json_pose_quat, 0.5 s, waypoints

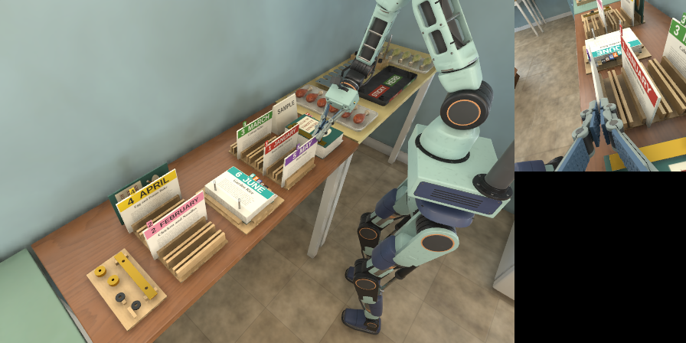R 398 -10 127, 30 73 -62, 93 -38 0, 3. Base. Camera 317 851 744, 24 -68 -69, -94 -35 2
{"arm": {"position": [0.398, -0.010, 0.127], "rotation": [0.245, -0.746, -0.502, -0.363], "gripper": 0.003}, "base": [0.000, 0.000, 0.000]}

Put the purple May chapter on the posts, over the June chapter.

{"arm": {"position": [0.403, -0.003, 0.202], "rotation": [0.267, -0.752, -0.472, -0.374], "gripper": 0.000}}
